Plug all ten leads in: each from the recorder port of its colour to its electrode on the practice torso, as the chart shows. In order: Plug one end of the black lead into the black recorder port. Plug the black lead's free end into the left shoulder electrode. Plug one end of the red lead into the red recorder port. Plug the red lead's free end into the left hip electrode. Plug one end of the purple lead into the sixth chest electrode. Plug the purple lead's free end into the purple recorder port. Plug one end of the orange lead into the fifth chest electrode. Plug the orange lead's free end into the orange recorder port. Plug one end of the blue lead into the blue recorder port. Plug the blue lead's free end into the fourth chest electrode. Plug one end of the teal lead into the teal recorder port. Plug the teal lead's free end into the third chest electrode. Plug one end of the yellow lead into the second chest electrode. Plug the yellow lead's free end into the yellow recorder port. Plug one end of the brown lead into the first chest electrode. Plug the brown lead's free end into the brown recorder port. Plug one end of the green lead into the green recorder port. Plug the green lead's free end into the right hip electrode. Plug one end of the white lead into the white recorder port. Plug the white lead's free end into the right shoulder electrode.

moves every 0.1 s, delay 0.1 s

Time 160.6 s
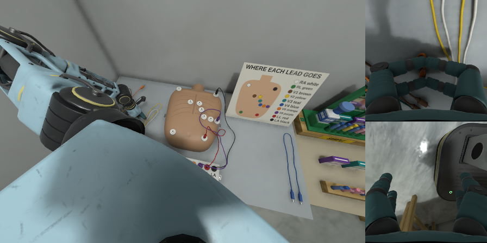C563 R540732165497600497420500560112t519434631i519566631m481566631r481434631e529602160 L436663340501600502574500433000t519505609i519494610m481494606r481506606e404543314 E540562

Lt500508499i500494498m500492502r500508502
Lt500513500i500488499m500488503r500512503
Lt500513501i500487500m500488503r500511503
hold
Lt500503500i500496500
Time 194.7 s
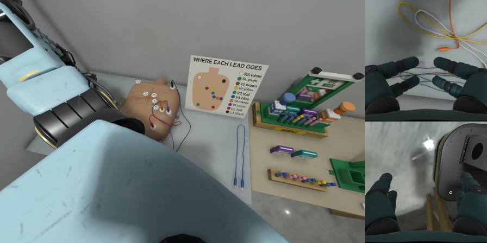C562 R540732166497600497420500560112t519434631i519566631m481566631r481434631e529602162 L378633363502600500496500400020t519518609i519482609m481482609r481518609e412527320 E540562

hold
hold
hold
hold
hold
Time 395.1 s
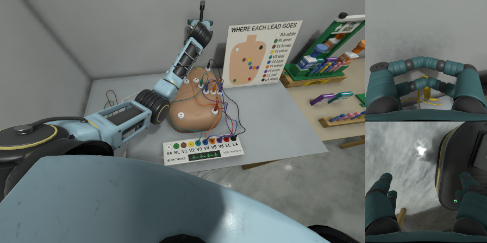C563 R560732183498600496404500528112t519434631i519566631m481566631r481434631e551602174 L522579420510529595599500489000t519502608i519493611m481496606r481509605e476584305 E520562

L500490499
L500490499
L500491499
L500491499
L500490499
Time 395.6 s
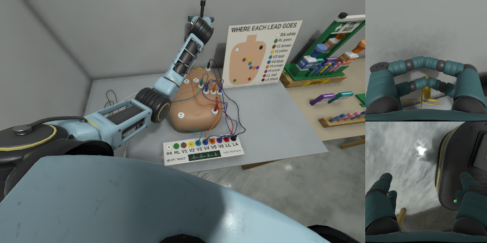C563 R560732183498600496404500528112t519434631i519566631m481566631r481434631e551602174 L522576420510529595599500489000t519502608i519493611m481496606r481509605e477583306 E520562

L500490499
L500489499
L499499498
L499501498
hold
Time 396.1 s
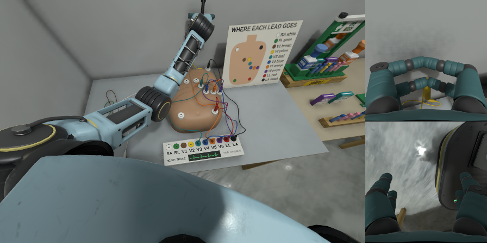C563 R560732183498600496404500528112t519434631i519566631m481566631r481434631e551602174 L522574419510529595599500489000t519502608i519493611m481496606r481509605e477582306 E520562

hold
hold
hold
hold
L500503499
L500508499
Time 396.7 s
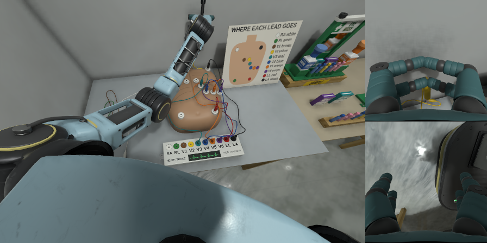C563 R560732183498600496404500528112t519434631i519566631m481566631r481434631e551602174 L522575419510529595599500489000t519502608i519493611m481496606r481509605e477583306 E520562

L501514499500501500500
L501519499
L501523500499502500500
L501524500499503500500
L500526499499503500500
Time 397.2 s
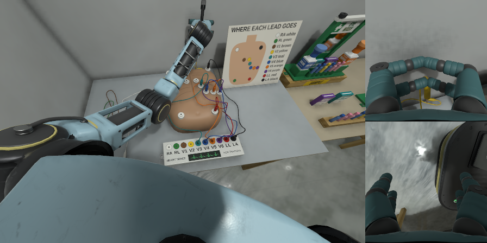C563 R560732183498600496404500528112t519434631i519566631m481566631r481434631e551602174 L523580420511529595599500488000t519502608i519493611m481496606r481509605e476584305 E520562

L500527499500503500500
L500528499500503500500
L500528499500503500500
L499528498499503500500
L497526498499504500500
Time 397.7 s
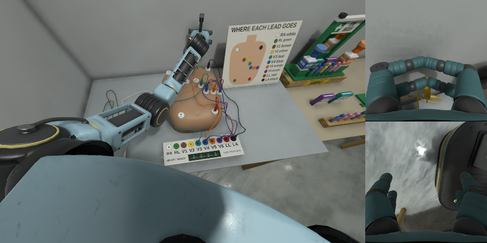C563 R560732183498600496404500528112t519434631i519566631m481566631r481434631e551602174 L523591420515530594599500484000t519502608i519493611m481496606r481509605e475587304 E520562

L493524498
L490522497500504500500
L486519496500503500500
L483515495500503500500
L480511495500503500500
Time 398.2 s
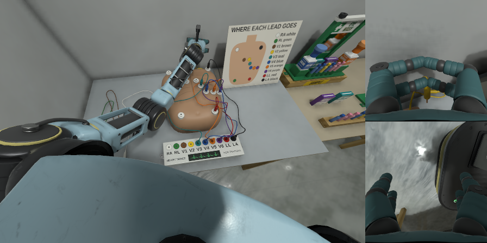C563 R560732183498600496404500528112t519434631i519566631m481566631r481434631e551602174 L521600419519531593598500480000t519502608i519493611m481496606r481509605e472591302 E520562

L478509495500503500500e477514496
L475506495
L474503496500502500500
L473502496
L474500495
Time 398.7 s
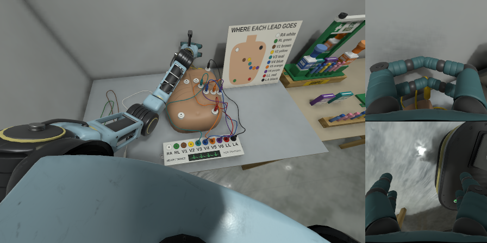C563 R560732183498600496404500528112t519434631i519566631m481566631r481434631e551602174 L513604417522531593597500477000t519502608i519493611m481496606r481509605e464597300 E520562

L475500495500501500500
L476500495
L477499496
L479500496
L481499497
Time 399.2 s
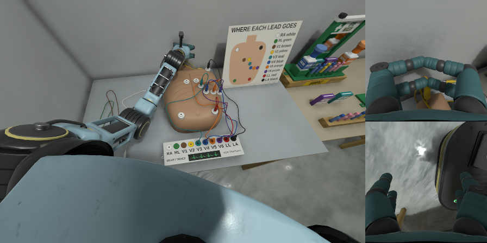C563 R560732183498600496404500528112t519434631i519566631m481566631r481434631e551602174 L504604416523531592597500475000t519502608i519493611m481496606r481509605e456600298 E520562

L484499497
L489499498
hold
hold
hold
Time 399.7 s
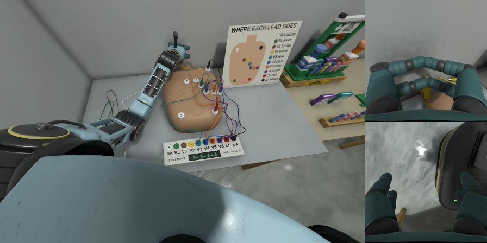C563 R560732183498600496404500528112t519434631i519566631m481566631r481434631e551602174 L498604415523531592597500475000t519502608i519493611m481496606r481509605e452602297 E520562

hold
L503497500501499500500
L507493501502499500500
L512489502503498499500
L516486502504498499500
L519484502506497499500
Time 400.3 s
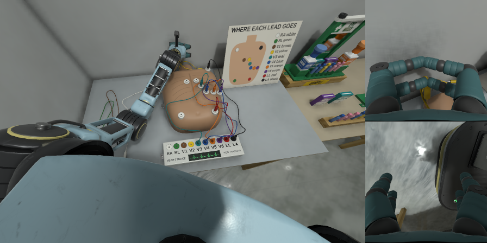C563 R560732183498600496404500528112t519434631i519566631m481566631r481434631e551602174 L500602416522529593597500477000t519502608i519493611m481496606r481509605e454602297 E520562

L521483502507497498500
L522484503507496498500
L523483503508496498500
L524484503508496499500e525491501
L525485503507497499500
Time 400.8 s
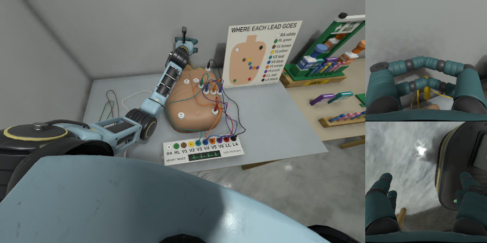C563 R560732183498600496404500528112t519434631i519566631m481566631r481434631e551602174 L508596417518521596598500481000t519502608i519493611m481496606r481509605e463599297 E520562

L527485503507497499500
L528486504506497499500
L529486504505498499500
L530486504504498499500
L529486503
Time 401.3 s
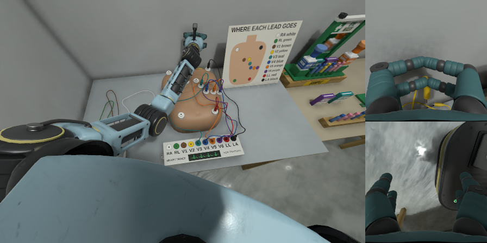C563 R560732183498600496404500528112t519434631i519566631m481566631r481434631e551602174 L519591419515512598599500485000t519502608i519493611m481496606r481509605e473594299 E520562

L528487503
L525488502
L520490502
L514493501
hold
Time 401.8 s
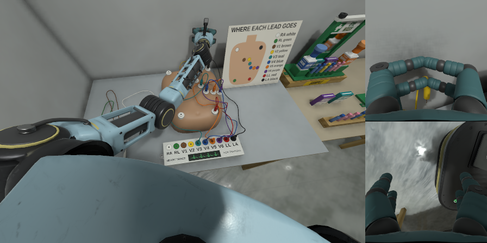C563 R560732183498600496404500528112t519434631i519566631m481566631r481434631e551602174 L529586421514511598599500486000t519502608i519493611m481496606r481509605e480586302 E520562

hold
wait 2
L499499500
L500497500
L501495500
L501493499
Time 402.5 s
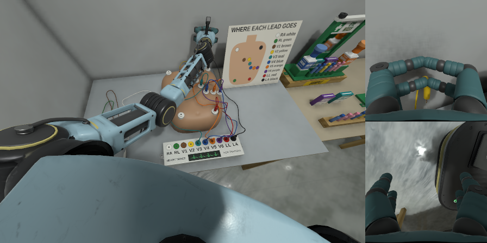C563 R560732183498600496404500528112t519434631i519566631m481566631r481434631e551602174 L530586421514511598599500486000t519502608i519493611m481496606r481509605e481584303 E520562

L502492499
L502492499
L503492500
L503492500
L503491500
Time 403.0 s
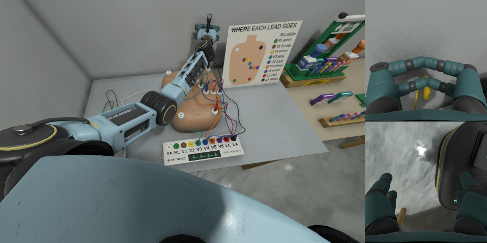C563 R560732183498600496404500528112t519434631i519566631m481566631r481434631e551602174 L531583421514511598599500486000t519502608i519493611m481496606r481509605e482582303 E520562

L502491499500501501500
L502491499
L502491499
L502492500
L502492500
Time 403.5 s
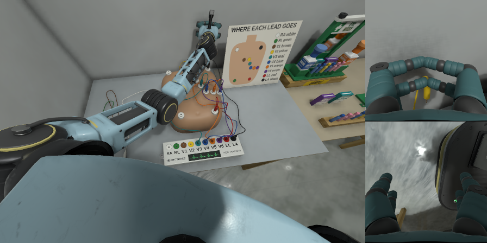C563 R560732183498600496404500528112t519434631i519566631m481566631r481434631e551602174 L532580421515511598599500485000t519502608i519493611m481496606r481509605e482581303 E520562

L502492500
L502492500
L502492500
L502492499
L502491499
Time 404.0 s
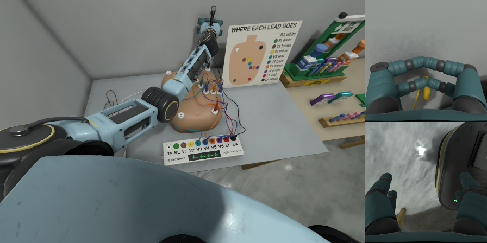C563 R560732183498600496404500528112t519434631i519566631m481566631r481434631e551602174 L534578421515511598599501485000t519502608i519493611m481496606r481509605e483579304 E520562

L503490499
L503489499501500499500
L503489499
L503490499
L503490499
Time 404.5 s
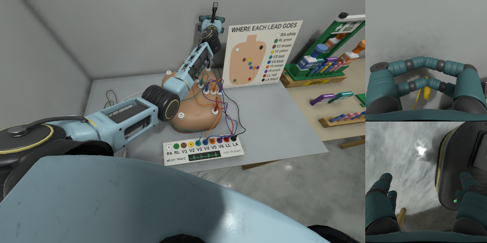C563 R560732183498600496404500528112t519434631i519566631m481566631r481434631e551602174 L535575421514511598599500485000t519502608i519493611m481496606r481509605e484578304 E520562

L503490499
L503490499
L503490499
L503491499
L503491499
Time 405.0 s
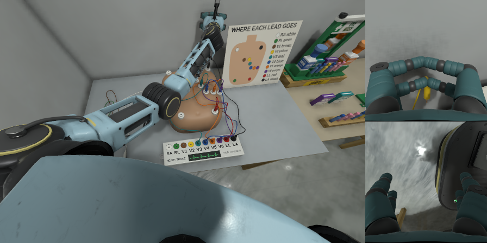C563 R560732183498600496404500528112t519434631i519566631m481566631r481434631e551602174 L536572422515510598599500485000t519502608i519493611m481496606r481509605e485576305 E520562

L502491500
L502492500
L501494499
hold
hold
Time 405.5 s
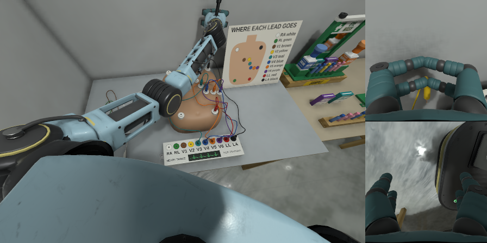C563 R560732183498600496404500528112t519434631i519566631m481566631r481434631e551602174 L537569422514510598599500485000t519502608i519493611m481496606r481509605e486573306 E520562

L499498499
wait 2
L498498499
L497496499499500500500
L496494499498500500500
L496492498497500501500e497499502
L495491498e497500503
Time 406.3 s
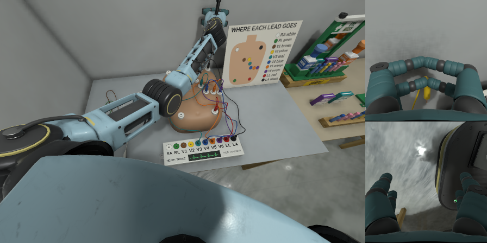C563 R560732183498600496404500528112t519434631i519566631m481566631r481434631e551602174 L537568422515511598599500485000t519502608i519493611m481496606r481509605e486573305 E520562

L495491498497500501500e496499503
L495492498497500500500e497499503
L495492499497500500500
L495491499497500500500
L495491499497500500500
